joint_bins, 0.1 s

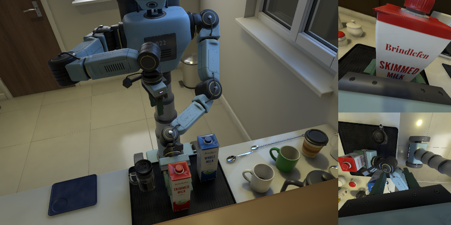R joints 98 27 -83 101 -81 99 149, 421 -84 346, 0 1 -100, -96 -28 0, 48. L joints 46 -7 -65 56 -30 -54 -97, 641 -61 131, 94 -3 -34, -1 -100 4, 67. Torso joints 418. Camera 1083 -140 917, -73 11 -67, 21 97 -7

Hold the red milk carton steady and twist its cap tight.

128 128 128 128 128 128 128 112 128 127 127 125 127 129 130 150 128
